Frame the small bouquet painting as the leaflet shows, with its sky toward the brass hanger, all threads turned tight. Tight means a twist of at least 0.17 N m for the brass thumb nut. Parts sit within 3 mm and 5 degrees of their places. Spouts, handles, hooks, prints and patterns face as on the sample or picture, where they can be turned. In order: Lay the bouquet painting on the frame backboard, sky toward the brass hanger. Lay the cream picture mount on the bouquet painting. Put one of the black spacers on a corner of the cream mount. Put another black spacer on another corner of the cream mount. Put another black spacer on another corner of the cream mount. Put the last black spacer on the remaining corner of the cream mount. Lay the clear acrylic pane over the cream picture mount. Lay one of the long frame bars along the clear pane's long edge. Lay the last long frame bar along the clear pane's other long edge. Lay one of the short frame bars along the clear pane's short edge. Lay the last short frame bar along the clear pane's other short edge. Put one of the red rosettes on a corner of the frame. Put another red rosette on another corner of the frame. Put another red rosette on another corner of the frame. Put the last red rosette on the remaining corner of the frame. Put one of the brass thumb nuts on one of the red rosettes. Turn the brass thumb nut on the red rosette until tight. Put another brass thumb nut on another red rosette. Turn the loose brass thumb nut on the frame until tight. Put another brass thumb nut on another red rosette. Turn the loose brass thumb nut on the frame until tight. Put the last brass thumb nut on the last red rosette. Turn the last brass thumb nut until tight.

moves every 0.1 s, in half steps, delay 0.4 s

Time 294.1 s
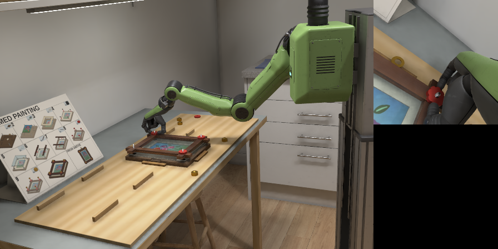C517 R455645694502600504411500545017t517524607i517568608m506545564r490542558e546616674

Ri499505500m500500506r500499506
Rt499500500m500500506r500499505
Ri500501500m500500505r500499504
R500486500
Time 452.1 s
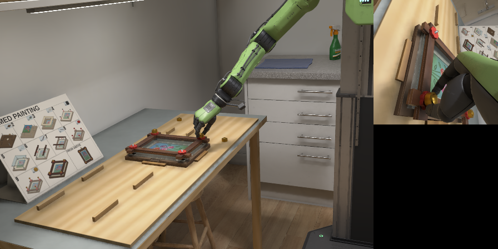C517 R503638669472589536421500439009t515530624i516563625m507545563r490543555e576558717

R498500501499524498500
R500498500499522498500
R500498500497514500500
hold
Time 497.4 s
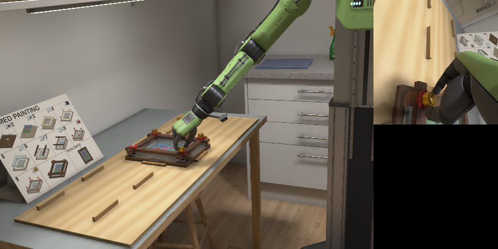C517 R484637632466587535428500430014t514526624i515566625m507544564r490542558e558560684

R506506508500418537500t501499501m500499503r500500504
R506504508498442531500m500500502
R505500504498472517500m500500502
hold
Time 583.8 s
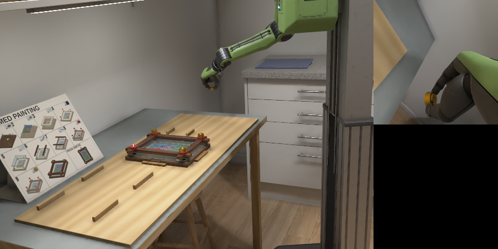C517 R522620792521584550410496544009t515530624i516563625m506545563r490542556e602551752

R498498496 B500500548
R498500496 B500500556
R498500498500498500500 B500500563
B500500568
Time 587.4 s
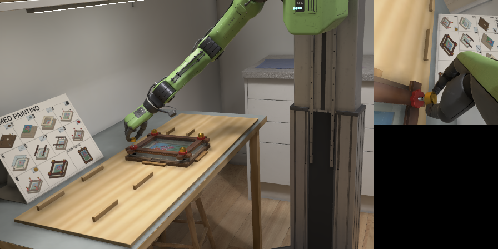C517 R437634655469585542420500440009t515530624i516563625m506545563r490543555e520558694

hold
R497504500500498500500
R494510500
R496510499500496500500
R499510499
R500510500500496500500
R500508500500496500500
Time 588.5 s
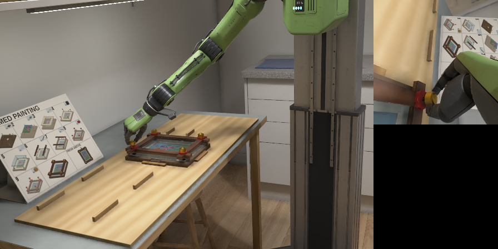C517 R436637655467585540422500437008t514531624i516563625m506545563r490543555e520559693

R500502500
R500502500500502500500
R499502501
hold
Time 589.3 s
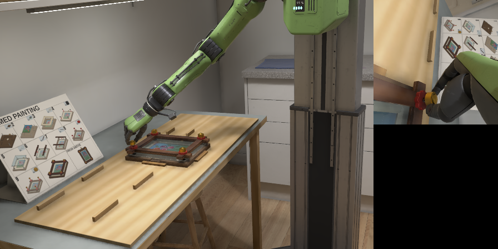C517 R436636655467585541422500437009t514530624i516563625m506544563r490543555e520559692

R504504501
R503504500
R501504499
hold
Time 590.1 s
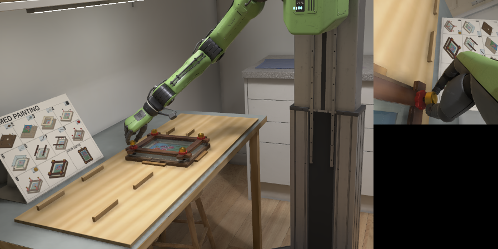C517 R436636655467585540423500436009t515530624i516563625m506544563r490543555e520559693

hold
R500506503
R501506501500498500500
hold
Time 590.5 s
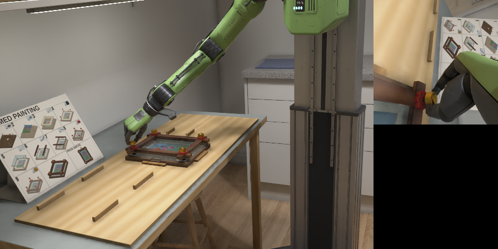C517 R436636655467585541422500437009t515530624i516563625m506544563r490543555e520560692

hold
Rt505514496i502487496m500501500
R500504503500502500500
R499498501500504500500
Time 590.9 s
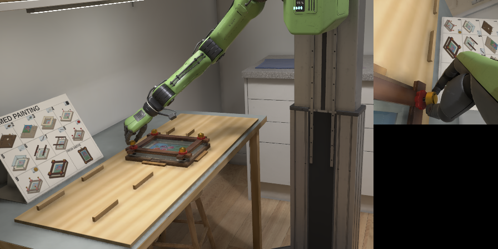C517 R436637655466585540423500436009t514530624i516563625m506544563r490543555e520559693

R499494501500506500500
R499490501500508500500
R500488500500508500500
R501490499t500514496
hold
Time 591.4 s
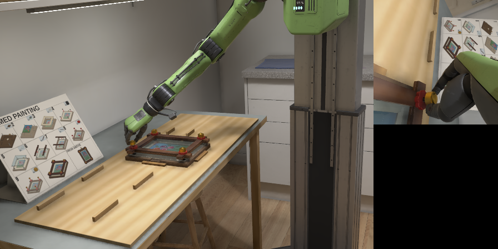C517 R436636655467585541422500437009t516530624i516563625m506545563r490543555e520559693

hold
hold
R499506501500498500500
R499512504500496500500
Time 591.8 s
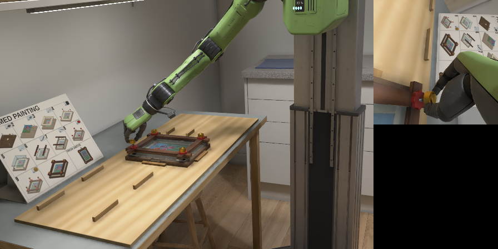C517 R436634655469585542419500441009t518530624i516563625m506545563r490543555e519559693

R500514503500494500500
R501510501500494500500
R503508500500496500500
hold
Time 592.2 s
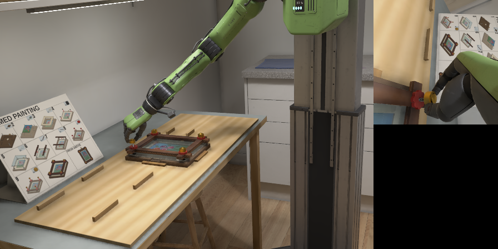C517 R436635655469585542420500440009t517530624i516563625m506545563r490543555e520559693

R500504500
hold
hold
R500502500
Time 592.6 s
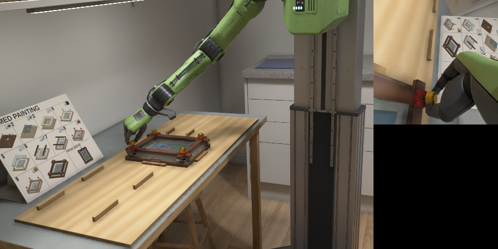C517 R436637656467585541422500437009t514531624i516564626m506545563r490543555e520559693

R499502499500502500500
hold
R497502500500502500500
R499502501
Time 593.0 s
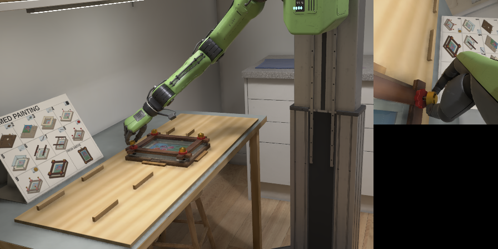C517 R436637656467585541422500437009t514531624i516564626m506545563r490543555e520559693

R500502503
R503502503500498500500
hold
R503502500500498500500
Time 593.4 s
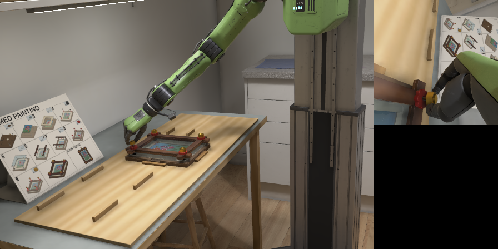C517 R436637656468585541421500438009t514531624i516563625m506545563r490543555e520560692

hold
R501502499
R500504497
hold
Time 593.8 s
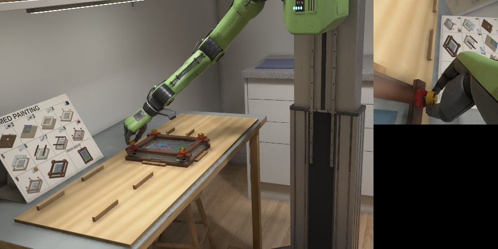C517 R436637656467585541422500437009t515531624i516564626m506545563r490543555e520559693

R499502499500502500500
R497502500t505513496
R496504501500502500500
R499504501500500500500
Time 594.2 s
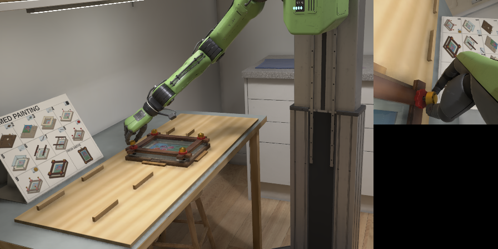C517 R436637655467585540422500437009t514531624i516564625m506545563r490543555e520559693

R503502500500498500500
hold
R500504500
hold
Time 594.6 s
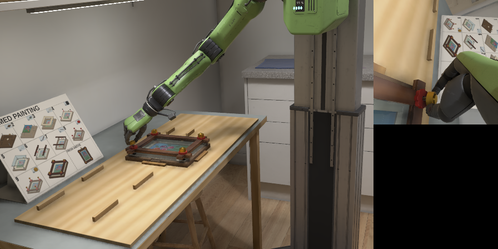C517 R436637656467585541422500438009t515530624i516563625m506545563r490543555e520560692

hold
R500506500
R500508500500498500500
hold
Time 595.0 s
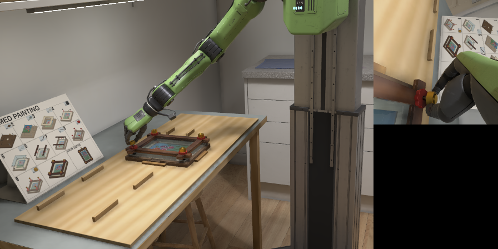C517 R436637656467585541422500437009t515531624i516563625m506545563r490543555e520559693

hold
hold
R499502499496522496500t505516495i502485495
R494500500490548493500t503517495i502484495
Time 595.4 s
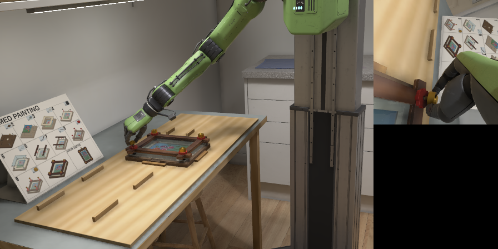C517 R436637656467585540423500436009t514531624i516563625m506545563r490543555e520560692

R490500499483576492500
R489498500476596493500t501517495i502485495
R489498503473606496500
R490498504473606501500
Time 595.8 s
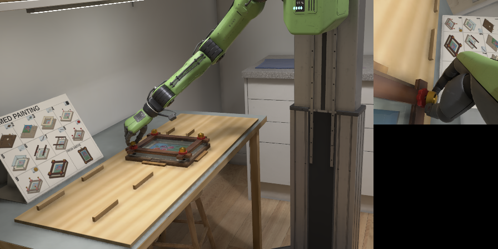C517 R436638656473587542416500445009t517530624i516563625m506545563r490543555e520561689

R493496507475606509500
R494496508477608511500
R496496507480608517500
R499496504483606520500
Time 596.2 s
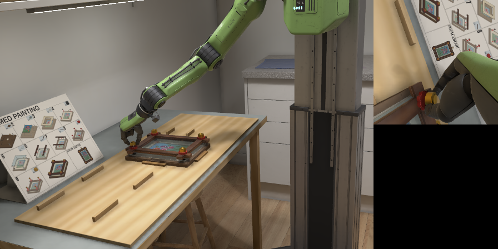C517 R436638656504594533401500513010t515529624i515562625m506545563r490543555e514564674

R501496504486604528500
R501496504490596533500t505519494
R500496503494560523500
R499496501
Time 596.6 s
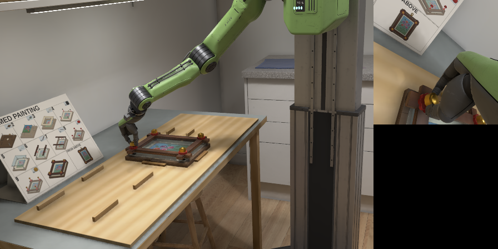C517 R436638656512599509439500580010t514529624i515562625m506545563r490543555e507562659

R497496503500504503500
hold
R496496501
R496496501501496499500t504514496i502490497
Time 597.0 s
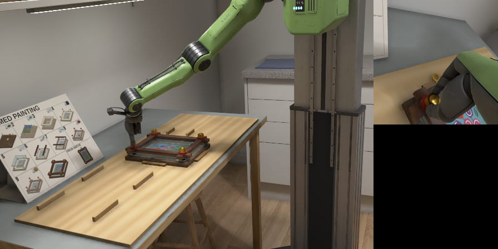C517 R436638656497600500490500600009t514529624i515562625m506545563r490543555e504559653

R493496501501476490500t501505499i500496499
R492496500504450482500t500499500i500501500
R492496500508420477500t499498500i500502500
R494498497513398476500t499497500i500503500
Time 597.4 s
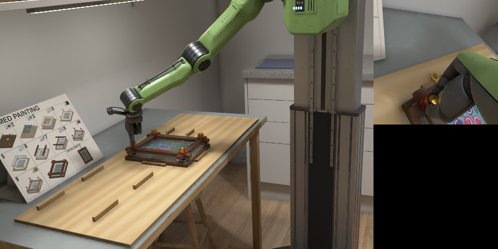C517 R436638656497600500490499600009t515529624i515562625m506545563r490543555e504560653

R500500497517390477500t499497500i500503500
R501502496521390482500
R501502493524390487500
R504504493524390493500
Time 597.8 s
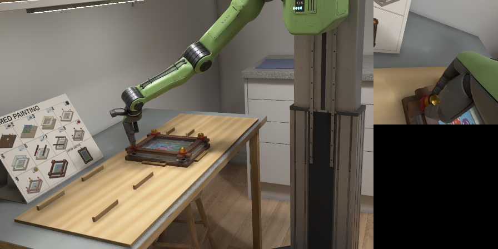C517 R435637656510599507448499586014t516526625i515564625m506545563r490543555e508563661

R506504494527388499500i500501500m500499504r500498504
R510504496527390504500t500501500m500499506r500499505
R510504499524390510500i500501500r500500507
R511504500523390514500i500501500m500497505r500499506
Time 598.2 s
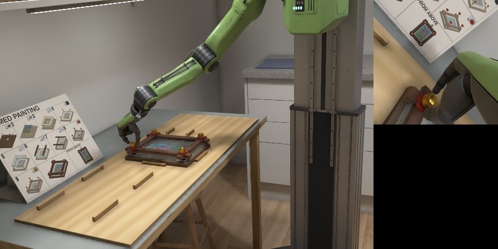C517 R436637656506595532402500520017t515524625i515567625m506545563r490543555e515564677

R510504504521392521500m500499504r500499505
R510506507517396525500m500500505r500498503
R509508508513404532500r500499502
R509506511510418538500
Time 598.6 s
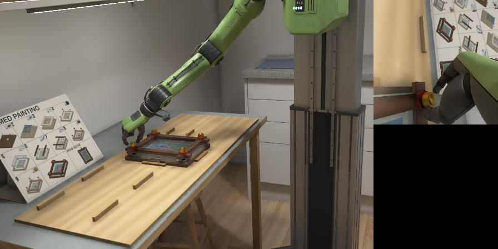C517 R436637656470586541419500441017t515525625i515568625m506544568r490542561e520559693

R507502507504450527500
R504500501
hold
R501500499500500500500
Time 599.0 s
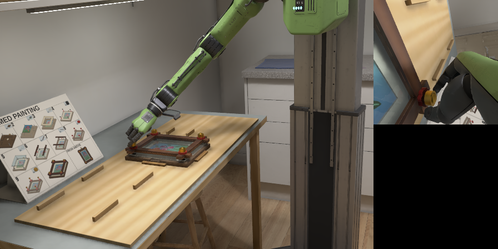C517 R436638656431571513481500402016t515525625i515569625m507543574r490540566e522556699

R500498500
Rt500506500i500496500
Rt500507500
R500500500501502499500i500495500
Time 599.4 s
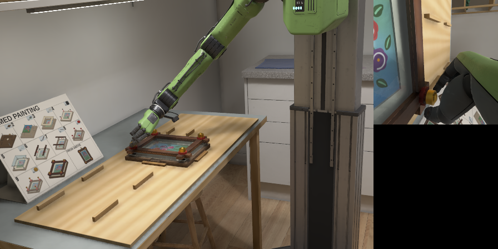C517 R437638656424565503495500400016t515525625i515569625m507543574r490540566e523557699

Rt500506500i500501500
R500500500500504497500t500502499i500498499
R499500499499514490500t501508498i501492498m500500499r500500499
R497498494497530483500t502513496i502484496m500500497r500500497
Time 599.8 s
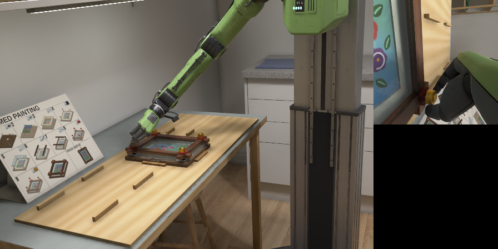C517 R437638656424565504495500400010t515530625i515567626m507543574r490540566e523556699

R494496492494554475500t502517494i502481494
R494494492490576470500i502483495m500500497r500500497
R494494492484588473500t503517494m500500497r500500497
R491494492483594477500m500500497
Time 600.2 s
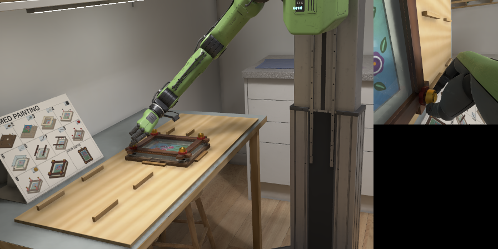C517 R436638656430570512483500401007t514532625i515565625m507544573r490540565e522556700

R490494493480598483500m500500497r500500497
R492494494479598487500m500500497r500501497
R490494496477598492500
R490494499476600496500t503518494i502486496m500500497r500501498
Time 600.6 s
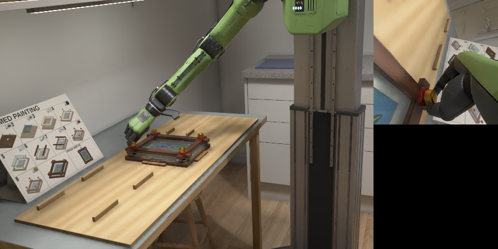C517 R436638656462584538429500430006t514533624i515563625m507544569r490540561e521559694

R492494500475600500500
R492494500476598504500t505518494i502488496m500500497r500501498
R493494501477598509500
R493496501479600513500
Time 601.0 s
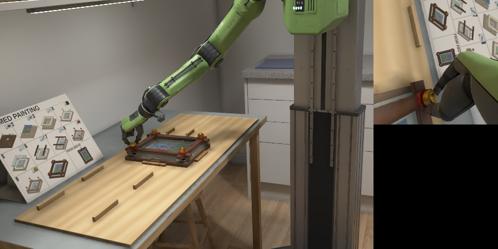C517 R436638656498593538400500496006t513532624i515562625m507544566r490541558e517564680

R494496500482600518500t507519494m500501499r500501499
R496494501484598521500
R497494500487596527500
R497496500490588530500t509520494
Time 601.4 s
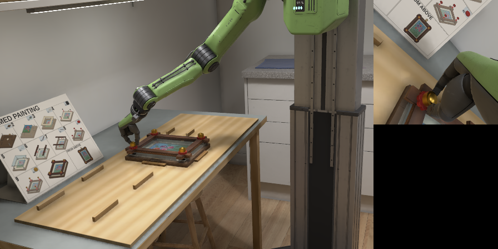C517 R436638656514598516423500564007t511531624i516561624m507544563r490542556e511564666

R496496499494554520500
R494496500497520508500
hold
Rt511518494
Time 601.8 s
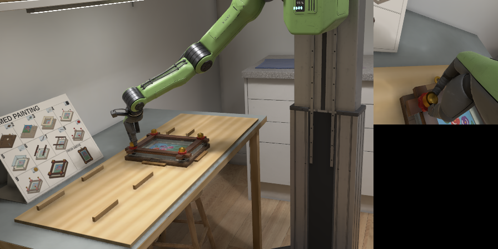C517 R437638656501600501482499598007t511531624i515562625m507545562r490543555e505560654

R492496500500496500500t508514496i501491497
R489496500500480494500t503505499i501497499
R487496501503458486500t499499500i500501500
R489496500506436480500t499498500i500502500
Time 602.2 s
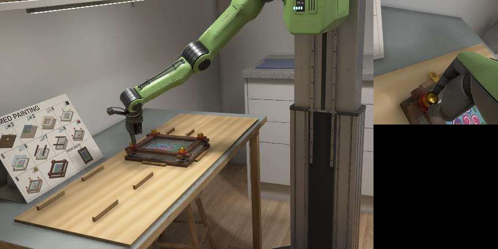C517 R437638656498600500491499600007t511532624i515562625m507545562r490543555e504559652

R490498499508420477500t499498500i500503500
R496500496511412480500t500498499i500503500
R499502496513416484500i500502500
R500502497508446491500i500499500
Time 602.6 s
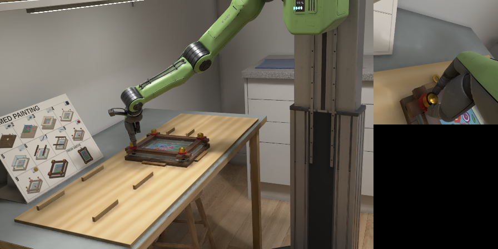C517 R436637656507600504464499593011t511529625i515565625m507545562r490543555e506561656

R500502497503480497500i500499500
Rt501498500m500499504r500499503
Rt503498500i500501500m500499507r500498506
R500500500r500499505
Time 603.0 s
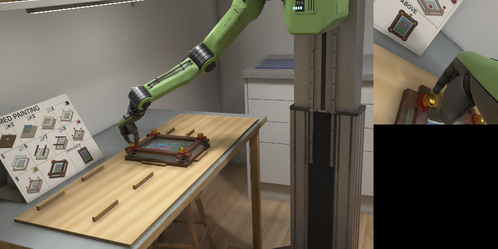C517 R436637656513598518421500561014t511527624i515567625m507545562r490543555e511564666

Ri500502500m499500505r500499505
Rt502504501i500497501m499500506r500499506
hold
R499500499500502500500i500496500
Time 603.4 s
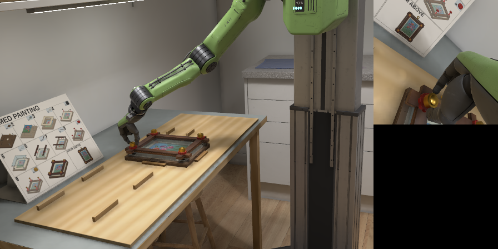C517 R436637656513598518420500560016t513525624i515567625m507544568r490541560e511564666

Rt501499500i501493500
R500500500497512503500i501493500
R501500501494530506500t501503499i500498499
R503500503492552509500t501511498i500495498m500500499r500500499
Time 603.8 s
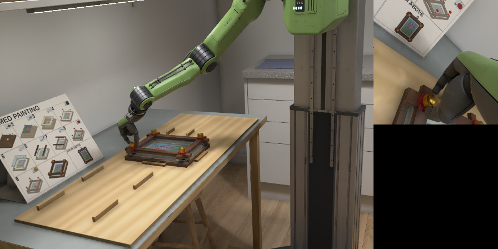C517 R435637656513598518420500560013t514526625i515565626m506543574r490540566e511564666

R503498503489572514500t501516496i501489495m500500497r500500497
R503498503490584521500i502487496
R506498503490586527500t502508499i501492498m500500497r500500497
R504498501494566523500t503509498i501491497m500500497r500500497
